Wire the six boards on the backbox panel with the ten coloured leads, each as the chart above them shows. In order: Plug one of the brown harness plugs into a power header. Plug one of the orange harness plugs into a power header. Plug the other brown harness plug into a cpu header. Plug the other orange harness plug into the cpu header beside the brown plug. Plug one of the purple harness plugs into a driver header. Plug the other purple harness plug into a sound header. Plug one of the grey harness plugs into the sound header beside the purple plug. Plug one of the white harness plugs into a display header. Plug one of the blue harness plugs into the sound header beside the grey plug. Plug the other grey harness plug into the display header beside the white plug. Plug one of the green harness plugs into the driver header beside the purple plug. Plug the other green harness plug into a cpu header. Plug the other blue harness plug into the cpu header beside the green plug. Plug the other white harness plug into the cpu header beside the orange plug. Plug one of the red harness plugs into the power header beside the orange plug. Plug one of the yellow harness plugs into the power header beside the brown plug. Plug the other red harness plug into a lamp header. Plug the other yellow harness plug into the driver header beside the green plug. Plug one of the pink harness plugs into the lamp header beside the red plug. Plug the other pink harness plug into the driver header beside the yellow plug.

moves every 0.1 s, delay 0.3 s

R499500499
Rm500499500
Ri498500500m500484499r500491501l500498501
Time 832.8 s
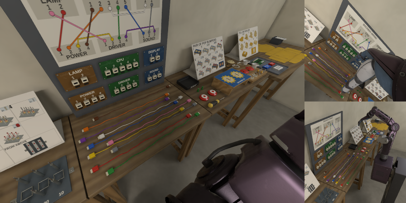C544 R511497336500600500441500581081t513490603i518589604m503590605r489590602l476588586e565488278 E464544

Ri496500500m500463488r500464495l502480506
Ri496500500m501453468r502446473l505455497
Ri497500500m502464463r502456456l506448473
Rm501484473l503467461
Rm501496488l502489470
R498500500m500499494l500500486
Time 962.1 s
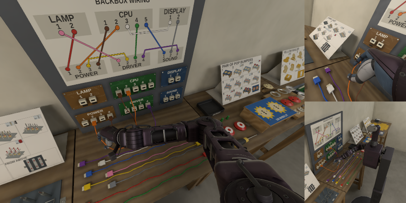C543 R443622320453588497431466563017t513519604i513560605m506537562r492534556l482533550e547590319 E477543

R496503498498502501500
R491506498496504502500
R485510498493506503500
R481514498490509504500
R477517497488511505500
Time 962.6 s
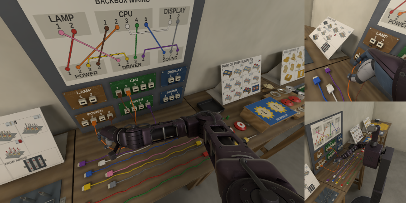C543 R442622320452588495432466565017t513519604i513560605m506537562r492534556l482533550e545591318 E477543

R476518497487511506500
R477517497487511506500e479520485
R477518497487512506500e478519484
R478521497487512505500
R480526497488511505500
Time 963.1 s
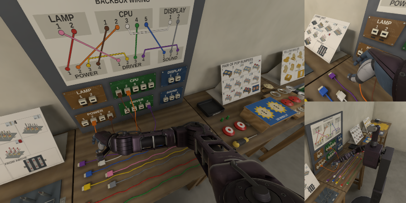C543 R432630319443581487447477582017t513519604i513560605m506537562r492534556l482533550e535603312 E477543

R484533496489510505500
R489536496490509505500
R493531497492507504500
R496522497495505502500
R499511498
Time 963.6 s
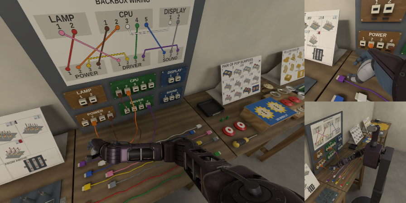C543 R421645318433571481467493594017t513519604i513560605m506537562r492534556l482533550e526614300 E477543

R500503499
hold
hold
hold
R493503498501499500500
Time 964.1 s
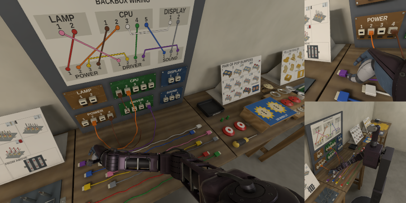C543 R420652317429568481472498596017t513519604i513560605m506537562r492534556l482533550e524617296 E477543

R487506497501498501500e488499500
R482510496502497501500
R479513495502497501500
R484515495501498500500
R492514497501499500500
R498512499
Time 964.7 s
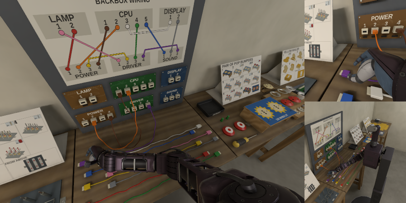C543 R414655316429568480469496595017t513519604i513560605m506537562r492534556l482533550e517617294 E477543

R500509499
hold
hold
R500501500t499504500i500496500
hold
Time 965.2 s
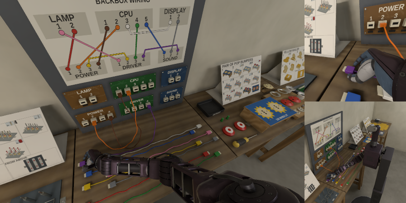C543 R411661315429568480468495595017t513519604i513560605m506537562r492534556l482533550e514618291 E477543

Ri500496500
Rt499504500i500496500
Ri500496500
Rt498504500i500496500
Rt498504500i500496500
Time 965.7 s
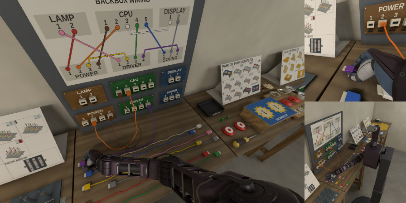C543 R411662316429568480468495595012t514522604i513556605m506537562r492534556l482533550e514618291 E477543

Rt499503499
Rt499510497i501490497m500500498r500500498l500500498
Rt500516494i503484494m500500497
Rt500512496i502489496r500500497l501500498
Rt499507498i501495498m500500497l501500498
Rr500500498
Ri501494498m500500497r500500498l500500498
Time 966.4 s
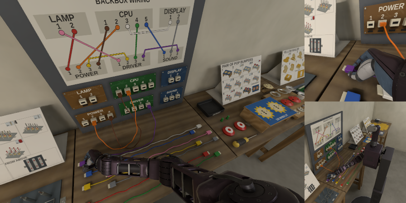C543 R411662316429568480468495595007t514525604i513552605m506537560r492534554l482533549e514618291 E477543

Rt499506499r500500498l500500498
hold
Rm500500498r500500498l500501498
hold
R499501500
hold
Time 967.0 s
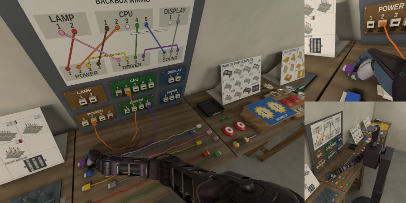C543 R411662316429568480468495595008t514525604i513553605m506537556r492533551l482533545e514618291 E477543

Rt499507498i501493498m500501499r500501499l500501499
Rt499509497i501491497
Rt499511497i501489497m500501499
R500499498t500517494i502483494r500501499
R501496496t501522492i504479492
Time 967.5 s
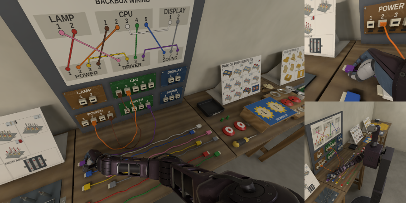C543 R411662316429568480468495595008t515524604i513553605m506538554r492534549l482535544e514618291 E477543

R504491492500501500500t501519493i503481492m500500499
R510485486500502500500t500512497i502488496r499501499
R519484479500505500500t500509497i501491497e523508493
R528484473500508500500t501511497i502490497
R535486471499510500500t501514496i502487496
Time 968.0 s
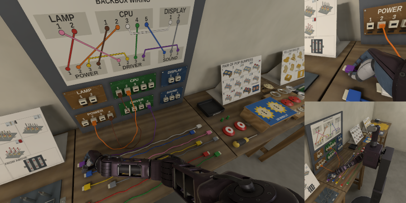C543 R413658312429568481470495595008t514525604i513552605m506538553r492535548l482535543e518619290 E477543

R540488472499512500500t501516495i502485494
R542490480500513500500t501518494i503482493
R545492492500513500500t502520492i504480491e535505480
R546494504499513499500t502523491i504478490e536500489
R548496513499513499500e537497492
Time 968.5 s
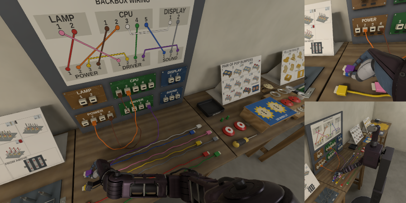C543 R432651300427568494488496599007t514525604i513552605m506538553r491536547l482535543e535626278 E477543

R548496518499513500500t503522491e537494494
R548496520500513500500t504522491e536492495
R548496519500513499500e535490495
R547496519500513499500e534488496
R547496519499513500500e533486497
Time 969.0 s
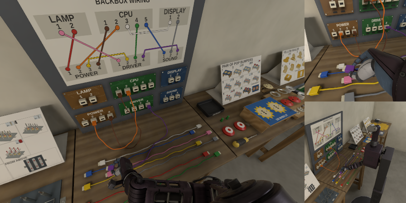C543 R458648307428568510512498599007t513526604i515552605m506538553r491536547l482535543e554624274 E477543

R547496519499513500500e532485497
R547495519500513499500t504520493i501480492e531483498
R546495520500513499500t505522491i502478490
R544496524499513499500
R539496528499513499500t502519493i503482493l500500499
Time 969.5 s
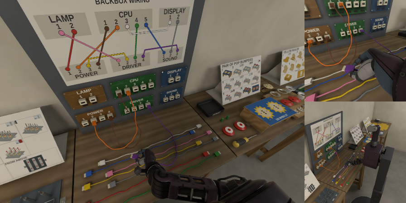C543 R484646318433569526535499594007t514526604i514552605m506538553r491536547l482535543e572616272 E477543

R535495533500513499500t500516494i503484494r500501499e515484511
R532495538500513499500t498514496i502487496
R530494541499513499500t498509498i501491498
R529494543499513500500i501491497
R528494542500513499500e502491515
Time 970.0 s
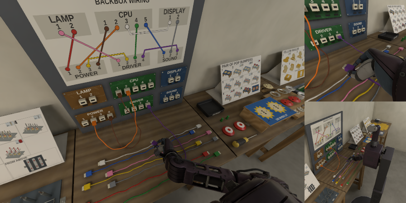C543 R506643334441570540556499583007t517526604i513552605m506538552r491536547l482535542e582607276 E477543

R528494542500513499500e500492516
R529494542499513499500e498493515
R529494542499513499500t499511497i501490497e496495515
R529494542500513499500t499514496i502487496e494496515
R528494542500513499500t500516494i503485494e491497516
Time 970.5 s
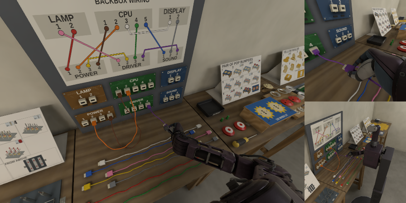C543 R522640357453571552574500567008t516525604i513552605m506538552r491536546l482535542e582603283 E477543

R528494542500513500500t500518493i503482493e489498517
R528494542499513500500t501520492i504480491e487498519
R528494541499513499500t501522491i504478490e484498520
R525494540500512499500e481498521
R519497536500510499500
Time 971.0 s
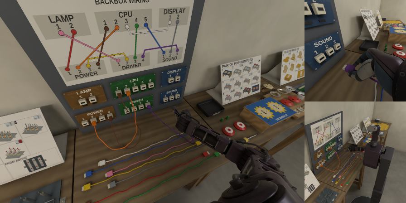C543 R539638381467572561588501547007t516526604i514552605m506538552r491536546l482535542e577601292 E477543

R510499531500506499500
R501501526500504499500
R495503521
R493503515
R494502510
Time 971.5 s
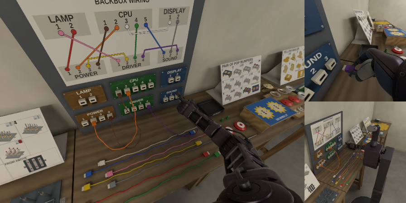C543 R548637400477573564594500533007t514526604i514552605m506538552r491536546l482535542e566601303 E477543

R496501505t502515495i501485494
Rt502508498i500491497
hold
hold
Rt499510497
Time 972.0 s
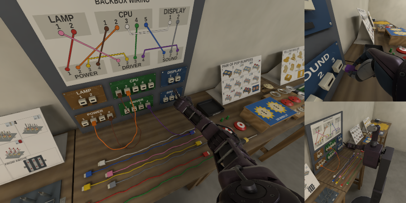C543 R546638405478573564594500533007t516525604i513553605m506538552r491536546l482535542e560600307 E477543

hold
hold
hold
hold
hold
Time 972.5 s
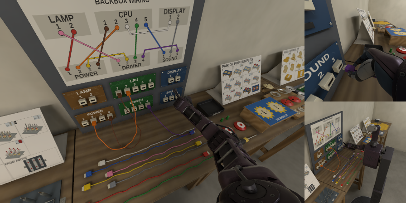C543 R546638405478573564594500533008t515525604i513553605m506538552r491536546l482535542e560600307 E477543

R499498499
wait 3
R499499500502499499500
R498499501504497498500
R497499501505496497500
R497498501506497497500
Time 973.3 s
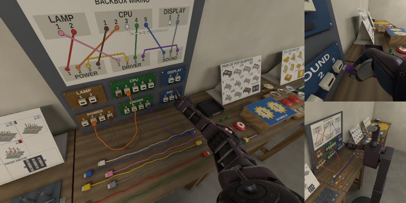C543 R546638405478573565594500533008t515525604i513553605m506538552r491536546l482535542e560601306 E477543

R498499502504498498500
R498499502
R498499502
R498499502
R498500501501500501500
